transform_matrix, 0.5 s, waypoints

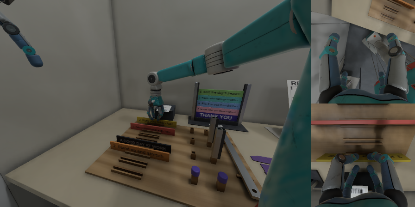R 532 -471 53, -2 0 -100, 95 -30 -2, 31, tips 0 -22 123, 22 0 124, 0 22 124, -22 0 123. L 419 6 325, 0 0 -100, 0 -100 0, 126, tips 0 73 123, 73 0 123, 0 -73 123, -73 0 123. Base. Head -46 17. Camera 142 -67 310, 66 -68 -30, -72 -70 0
right matrix: 0.299 0.954 -0.017 0.532 0.954 -0.299 0.004 -0.471 -0.001 -0.018 -1.000 0.053; gripper: 0.031; thumb: 0.000 -0.022 0.123; index: 0.022 0.000 0.124; middle: 0.000 0.022 0.124; ring: -0.022 0.000 0.123
left matrix: 1.000 0.000 -0.002 0.419 0.000 -1.000 0.000 0.006 -0.002 0.000 -1.000 0.325; gripper: 0.126; thumb: 0.000 0.073 0.123; index: 0.073 0.000 0.123; middle: 0.000 -0.073 0.123; ring: -0.073 0.000 0.123
base: 0.000 0.000 0.000
head: -0.800 0.302

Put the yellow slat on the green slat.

right matrix: 0.299 0.954 -0.016 0.531 0.954 -0.298 0.004 -0.471 -0.001 -0.017 -1.000 0.038; gripper: 0.013; thumb: 0.000 -0.013 0.123; index: 0.011 0.000 0.124; middle: 0.000 0.011 0.124; ring: -0.011 0.000 0.124
left matrix: 1.000 0.000 -0.001 0.419 0.000 -1.000 0.000 0.006 -0.001 0.000 -1.000 0.325
